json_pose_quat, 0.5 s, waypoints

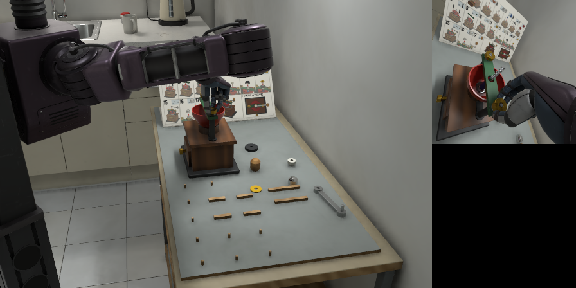R 438 -137 208, -1 0 -100, 97 25 -1, 19, tips 13 22 104, 20 54 106, 4 54 105, -8 33 50, -17 33 45. Base. Camera -318 -889 656, 63 62 -46, 70 -72 0
{"arm": {"position": [0.438, -0.137, 0.208], "rotation": [0.005, -0.612, -0.791, 0.004], "gripper": 0.019, "thumb": [0.013, 0.022, 0.104], "index": [0.020, 0.054, 0.106], "middle": [0.004, 0.054, 0.105], "ring": [-0.008, 0.033, 0.050], "little": [-0.017, 0.033, 0.045]}, "base": [0.000, 0.000, 0.000]}

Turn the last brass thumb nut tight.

{"arm": {"position": [0.439, -0.137, 0.209], "rotation": [-0.002, -0.819, -0.573, 0.005], "gripper": 0.005, "thumb": [0.016, 0.038, 0.099], "index": [0.018, 0.043, 0.102], "middle": [0.004, 0.045, 0.102], "ring": [-0.008, 0.034, 0.049], "little": [-0.018, 0.034, 0.044]}}
